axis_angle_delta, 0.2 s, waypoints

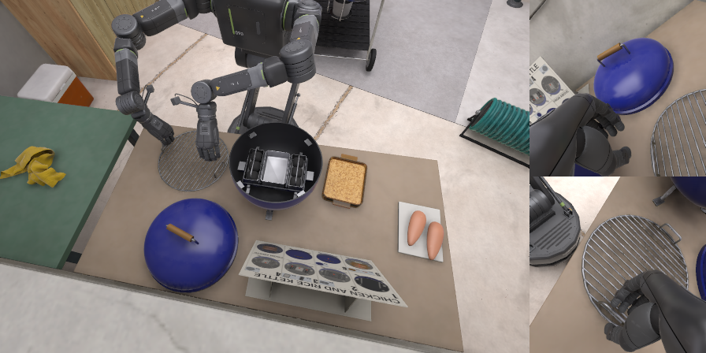R 540 -225 76, -4 -39 -92, -7 92 -38, 24, tips 15 28 124, 21 66 125, 4 66 125, -12 67 121, -28 70 110. L 594 53 178, 0 1 -100, -95 -31 0, 24, tips 15 -27 124, 21 -66 125, 4 -66 125, -12 -67 121, -27 -69 109. Base. Camera 978 460 973, -41 -20 -89, -38 92 -3

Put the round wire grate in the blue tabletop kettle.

right position: 0.0 0.0 0.0; gripper: 2.4; thumb: 0.0 0.0 0.0; index: 0.0 0.0 0.0; middle: 0.0 0.0 0.0; ring: 0.0 0.1 0.0; little: 0.0 0.0 0.0
left position: 0.0 -0.3 -1.9; rotation: -0.01 0.01 1.00 10.0; gripper: 2.4; thumb: 0.0 -0.1 0.0; index: 0.0 0.0 0.0; middle: 0.0 0.0 0.0; ring: 0.0 0.0 0.0; little: 0.0 0.0 0.0
base: 0.0 0.0 0.0
